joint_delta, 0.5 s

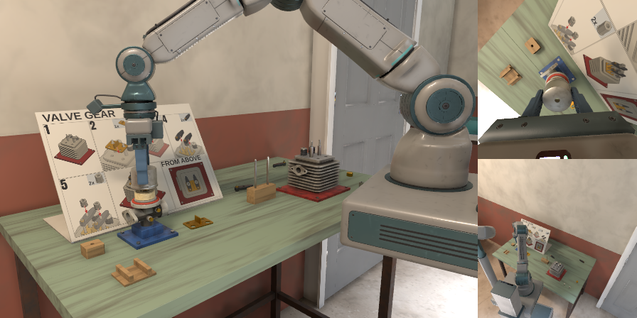R joints -23 45 17 81 -14 56 -1, 557 329 139, -1 0 -100, 69 -72 -1, 54. Torso joints 536. Base. Camera -27 839 336, 55 -81 -21, -83 -56 0

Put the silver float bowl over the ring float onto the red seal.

R499508498505498487502492 B500500500
